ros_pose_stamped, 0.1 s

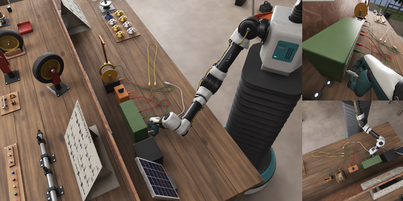R 461 -531 35, 33 -20 -92, -68 -73 -9, 2, tips 18 34 106, 18 57 108, 7 45 64, -10 42 57, -22 42 52. Base. Camera 1164 -134 1313, -56 -30 -78, -41 91 -5
pose: {position: {x: 0.4610, y: -0.5305, z: 0.0350}, orientation: {x: 0.908, y: -0.368, z: 0.197, w: 0.032}}
gripper: {position: 0.0016}
thumb: {thumb_x: 0.0182, thumb_y: 0.0343, thumb_z: 0.1061}
index: {index_x: 0.0184, index_y: 0.0570, index_z: 0.1079}
middle: {middle_x: 0.0068, middle_y: 0.0448, middle_z: 0.0638}
ring: {ring_x: -0.0100, ring_y: 0.0424, ring_z: 0.0571}
little: {little_x: -0.0220, little_y: 0.0418, little_z: 0.0520}
base: {forward: 0.0000, left: 0.0000, turn_left: 0.000}

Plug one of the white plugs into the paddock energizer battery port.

pose: {position: {x: 0.4616, y: -0.5310, z: 0.0351}, orientation: {x: 0.908, y: -0.368, z: 0.197, w: 0.032}}
gripper: {position: 0.0000}
thumb: {thumb_x: 0.0191, thumb_y: 0.0410, thumb_z: 0.1035}
index: {index_x: 0.0194, index_y: 0.0510, index_z: 0.1049}
middle: {middle_x: 0.0068, middle_y: 0.0448, middle_z: 0.0628}
ring: {ring_x: -0.0100, ring_y: 0.0434, ring_z: 0.0561}
little: {little_x: -0.0212, little_y: 0.0410, little_z: 0.0517}
base: {forward: 0.0001, left: 0.0000, turn_left: 0.000}
